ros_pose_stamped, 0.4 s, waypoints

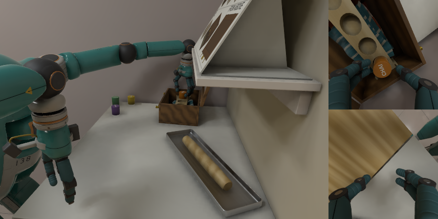R 379 -196 934, 1 0 -100, -76 65 0, 56, tips 0 -37 145, 12 36 147, -12 35 146. L 560 608 914, -8 8 -99, -79 60 12, 55, tips 0 36 145, 12 -35 146, -12 -37 147. Base. Camera 648 -545 1269, -15 92 -37, 99 17 2
right_pose: {position: {x: 0.3788, y: -0.1959, z: 0.9340}, orientation: {x: -0.415, y: 0.910, z: -0.001, w: 0.002}}
right_gripper: {position: 0.0558}
right_thumb: {thumb_x: 0.0000, thumb_y: -0.0371, thumb_z: 0.1453}
right_index: {index_x: 0.0115, index_y: 0.0361, index_z: 0.1467}
right_middle: {middle_x: -0.0115, middle_y: 0.0355, middle_z: 0.1465}
left_pose: {position: {x: 0.5600, y: 0.6083, z: 0.9139}, orientation: {x: 0.446, y: -0.893, z: -0.055, w: 0.020}}
left_gripper: {position: 0.0551}
left_thumb: {thumb_x: 0.0000, thumb_y: 0.0364, thumb_z: 0.1451}
left_index: {index_x: 0.0115, index_y: -0.0351, index_z: 0.1461}
left_middle: {middle_x: -0.0115, middle_y: -0.0366, middle_z: 0.1466}
base: {forward: 0.0000, left: 0.0000, turn_left: 0.000}

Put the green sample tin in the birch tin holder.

right_pose: {position: {x: 0.3786, y: -0.1961, z: 0.9344}, orientation: {x: -0.415, y: 0.910, z: -0.001, w: 0.003}}
right_gripper: {position: 0.0564}
right_thumb: {thumb_x: 0.0000, thumb_y: -0.0372, thumb_z: 0.1453}
right_index: {index_x: 0.0115, index_y: 0.0367, index_z: 0.1465}
right_middle: {middle_x: -0.0115, middle_y: 0.0363, middle_z: 0.1464}
left_pose: {position: {x: 0.4967, y: 0.6046, z: 0.9492}, orientation: {x: 0.504, y: -0.860, z: -0.069, w: 0.029}}
left_gripper: {position: 0.0714}
left_thumb: {thumb_x: 0.0000, thumb_y: 0.0453, thumb_z: 0.1456}
left_index: {index_x: 0.0115, index_y: -0.0435, index_z: 0.1468}
left_middle: {middle_x: -0.0115, middle_y: -0.0444, middle_z: 0.1464}
base: {forward: -0.0001, left: 0.0000, turn_left: 0.000}
